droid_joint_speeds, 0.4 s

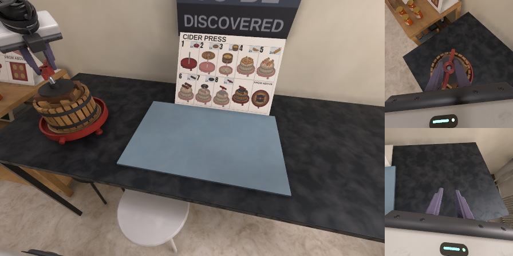R joints 97 98 -87 127 -117 70 51, 459 -473 199, 64 -21 -74, -30 -95 0, 34. L joints 105 66 -89 86 -120 97 75, 538 563 252, 28 50 -82, 87 -49 0, 31. Torso joints 264. Base. Head 12 46. Camera 149 17 494, 68 14 -72, 21 -98 0

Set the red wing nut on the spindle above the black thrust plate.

[0.00, 0.00, 0.00, 0.00, 0.00, 0.00, 0.00, 0.73, -0.05, 0.03, -0.01, -0.01, -0.02, -0.07, 0.00, 1.00, 0.000, 0.000, 0.000, 0.000, 0.00, 0.00]
